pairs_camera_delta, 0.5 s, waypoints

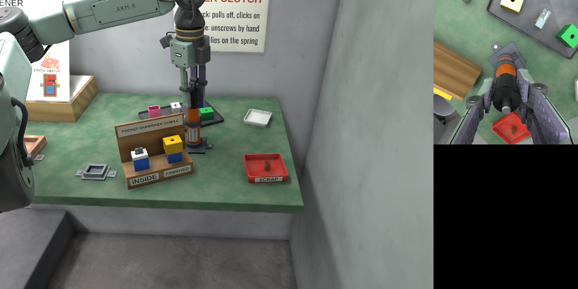R -62 -118 824, -1 82 58, 58 -46 67, 29. Base. Camera 1290, 1 -82 -58

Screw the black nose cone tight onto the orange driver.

position x=+1 y=+0 z=-1 rotation rx=-0.7 ry=+51.5 rz=+36.3 grip=-11 | base forward=-1 left=+0 turn_left=+0.0
